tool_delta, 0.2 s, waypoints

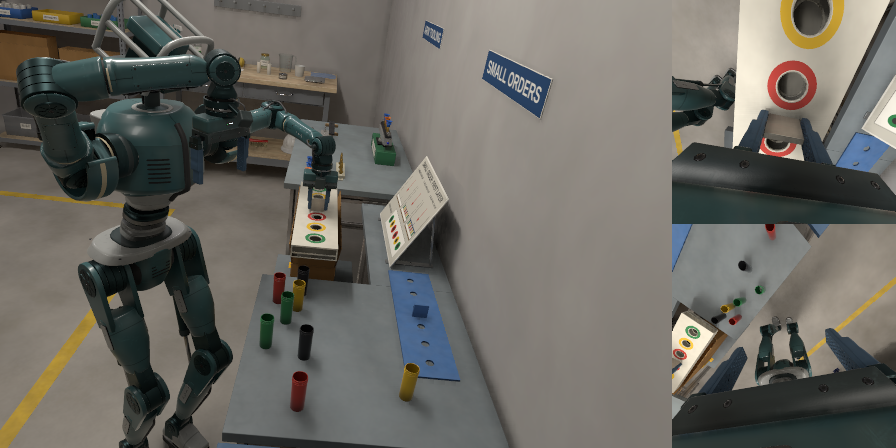R -196 384 969, 0 100 0, -57 0 -82, 110. L 19 684 1510, 1 100 0, 100 -1 1, 44. Base. Camera 1685, 5 44 90, 99 -12 0

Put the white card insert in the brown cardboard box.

R500500500 L500500500500500500490 B481533500
